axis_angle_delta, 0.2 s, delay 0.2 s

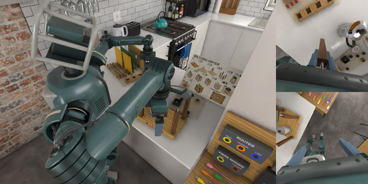R 357 -207 439, 0 0 -100, 0 -100 0, 110. L 386 462 240, 0 1 -100, 99 -12 0, 24. Base. Camera 280 -595 899, 3 76 -65, 100 -4 0

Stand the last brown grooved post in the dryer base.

right position: 0.0 0.0 0.0
left position: 2.1 -10.0 -0.1; rotation: -0.02 0.00 -1.00 18.6; gripper: 0.0
base: 0.0 0.0 0.0
